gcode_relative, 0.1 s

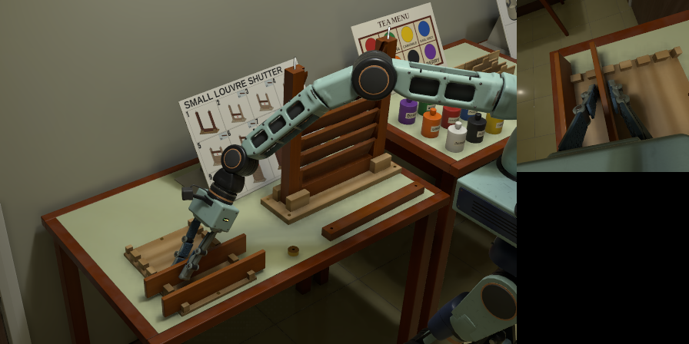R 457 636 48, 0 59 -81, 100 0 0, 25. Base. Camera -685 1302 1169, 66 -51 -55, -61 -80 1

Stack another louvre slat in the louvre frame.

G91 G1 X-0.3 Y0.2 Z-0.4 A0.0 B0.0 C0.0 S0.4
